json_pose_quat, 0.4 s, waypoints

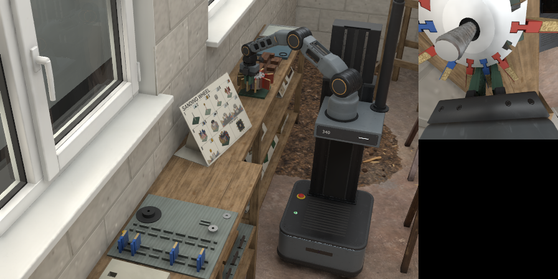R -199 -529 99, -1 0 -100, 23 97 0, 15. Base. Camera 2469 165 1437, -80 -28 -53, -33 94 0
{"arm": {"position": [-0.199, -0.529, 0.099], "rotation": [0.004, -0.114, -0.993, -0.001], "gripper": 0.015}, "base": [0.000, 0.000, 0.000]}

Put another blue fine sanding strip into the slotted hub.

{"arm": {"position": [-0.192, -0.526, 0.122], "rotation": [0.004, -0.133, -0.991, -0.002], "gripper": 0.026}}
